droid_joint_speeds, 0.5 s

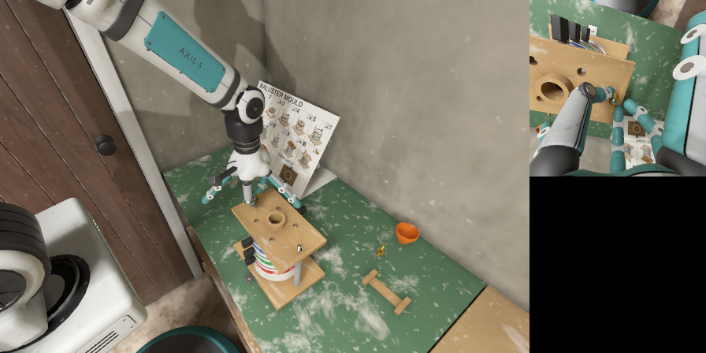R joints 2 14 124 0 42 -41, 485 -12 185, 0 0 -100, 77 63 0, 21, tips 0 -20 147, 113 -37 129, 11 15 146, -10 15 146, -112 -36 130. Torso joints 733. Base. Camera 207 -376 645, 50 56 -66, 71 -70 -6

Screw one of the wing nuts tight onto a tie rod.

[0.01, 0.02, -0.03, 0.01, 0.01, 1.46, 0.88, 0.000, 0.003, -0.001, 0.000, 0.000, 0.000, 0.000, 0.000, 0.000, -0.004, -0.002, 0.001, 0.000, 0.000, 0.000, 0.000, 0.000, 0.000, 0.000]
